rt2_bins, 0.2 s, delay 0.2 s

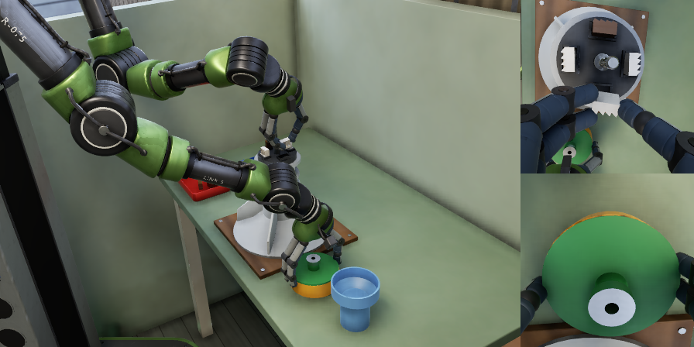R 570 -36 44, 0 0 -100, -85 -53 0, 100, tips 0 -57 145, 12 60 146, -12 60 146. L 513 132 274, -2 26 -97, 85 52 12, 15, tips 0 17 145, 12 -16 146, -12 -15 146. Base. Camera 580 -921 759, -11 87 -47, 99 8 -8

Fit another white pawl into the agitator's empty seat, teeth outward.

0 128 128 128 128 128 128 84 128 128 128 128 128 128 128 128 128 128 128 128 128 128 128 254 128 128 128 128 128 128 128 128 128 128 128 128
